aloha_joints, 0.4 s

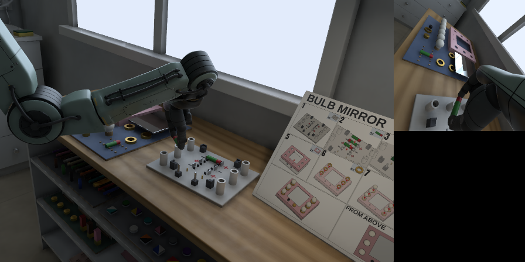R joints 31 20 93 39 -105 -83, 573 -148 84, 10 -5 -99, 45 89 1, 28, tips 19 25 148, 19 90 150, 8 53 82, -13 50 73. Torso joints 615. Base. Camera -21 -716 498, 69 58 -43, 67 -74 9
[0.536, 0.340, 1.620, 0.685, -1.830, -1.454, 0.24, 0.019, 0.025, 0.148, 0.019, 0.090, 0.150, 0.008, 0.053, 0.082, -0.013, 0.050, 0.073, 0.615, 0.000, 0.000, 0.000]

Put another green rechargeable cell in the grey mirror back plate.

[0.573, 0.527, 1.312, 0.694, -1.910, -1.797, 0.11, 0.019, 0.029, 0.148, 0.019, 0.084, 0.150, 0.008, 0.053, 0.083, -0.013, 0.049, 0.073, 0.615, 0.000, 0.000, -0.001]
